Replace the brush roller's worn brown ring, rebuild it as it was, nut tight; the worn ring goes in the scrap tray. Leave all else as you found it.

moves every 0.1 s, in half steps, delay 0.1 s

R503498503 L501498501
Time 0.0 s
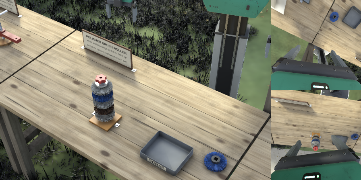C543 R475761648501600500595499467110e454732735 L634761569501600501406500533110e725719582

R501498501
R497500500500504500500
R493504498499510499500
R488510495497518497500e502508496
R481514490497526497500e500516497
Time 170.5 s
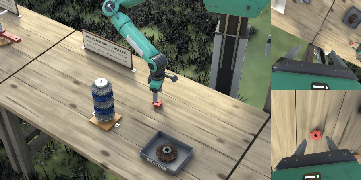C543 R516864626500600500470500405068e464779699 L634761569501600501406500533110e725719582

hold
R501498501
R501500501
R500514500
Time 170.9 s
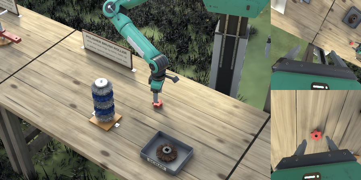C543 R516864627500600500471500404068e465779698 L634761569501600501406500533110e725719582

R500530500499500499500
R500544500
R501550501
R501546501
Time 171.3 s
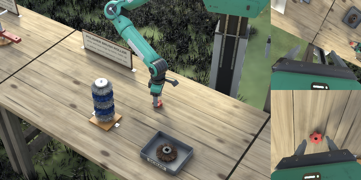C543 R516871626500600500471500404068e466781698 L634761569501600501406500533110e725719582

R500534500
R501518501
hold
hold
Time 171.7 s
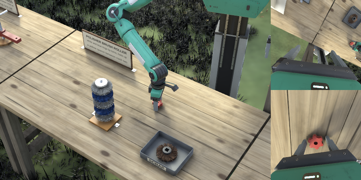C543 R516878626500600500471500404068e468784697 L634761569501600501406500533110e725719582

R499498501
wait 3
R499500501
hold
hold
R500498503
hold
hold
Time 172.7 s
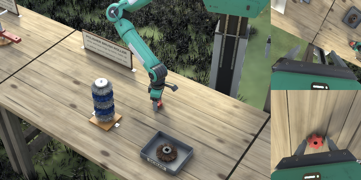C543 R515878626500600500471500404068e468784697 L634761569501600501406500533110e725719582

R501498504
R501498504500500500460
R501498504500500500460
R501498501500500500460
R501498501500500500490
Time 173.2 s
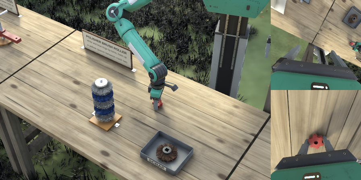C543 R515878627500600500471500404048e468784697 L634761569501600501406500533110e725719582

R501488501500500500490
R501470501500500500490
R496450498500496500500
R487436498500490500500
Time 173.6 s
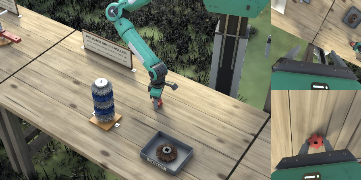C543 R516876627500600500471500404048e467783698 L634761569501600501406500533110e725719582

R475430493500480500500
R464432490500470500500
R455436486500466500500
R450438486500464500500
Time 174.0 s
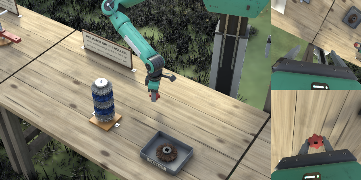C543 R512863625500600500481500402048e462775699 L634761569501600501406500533110e725719582

R451438485500462500500
R453438486500462500500
R453438486500462500500
R453436486500462500500
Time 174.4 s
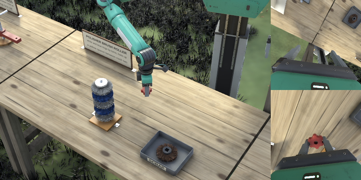C543 R501850622500600500508500400048e457766700 L634761569501600501406500533110e725719582

R453438486501462501500
R453438486501462501500
R453438486500464500500
R453438486500464500500
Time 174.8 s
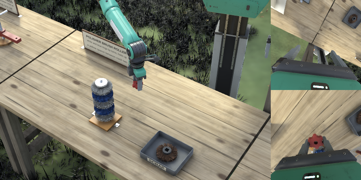C543 R491838619500600500535500406048e454757701 L634761569501600501406500533110e725719582

R453438486500462500500
R453438486500462500500
R454438485500462500500
R453438486501462501500
